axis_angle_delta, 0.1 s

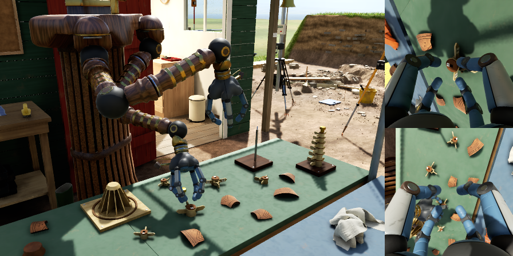R 701 -227 371, 8 22 -97, 44 -88 -17, 55, tips 0 -37 179, 37 0 178, 0 37 178, -37 0 178. L 595 -363 71, 40 -45 -80, -90 -4 -43, 54, tips 0 37 179, 37 0 179, 0 -37 179, -37 0 179. Base. Camera 1078 -1436 769, -38 87 -33, 92 40 0

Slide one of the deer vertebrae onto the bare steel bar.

right position: 0.0 0.0 0.0; gripper: 5.5; thumb: 0.0 -0.1 0.0; index: 0.0 0.0 0.0; middle: 0.0 0.0 0.0; ring: 0.0 0.0 0.0
left position: 0.5 -0.5 -2.0; rotation: 0.03 1.00 -0.01 0.5; thumb: 0.0 0.0 0.1; index: 0.0 0.0 0.0; middle: 0.0 -0.1 0.0; ring: 0.0 0.0 0.0
base: 0.0 0.0 0.0
